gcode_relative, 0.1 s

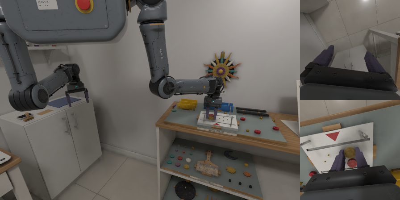R 209 -614 53, 0 0 -100, 51 86 0, 33. L 359 200 148, 0 0 -100, -50 87 0, 94. Base. Camera -558 -183 456, 94 -8 -33, -9 -99 -4

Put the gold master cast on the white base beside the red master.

T1 G91 G1 X0.0 Y0.1 Z-2.3 A0.0 B0.0 C0.0 S0.5
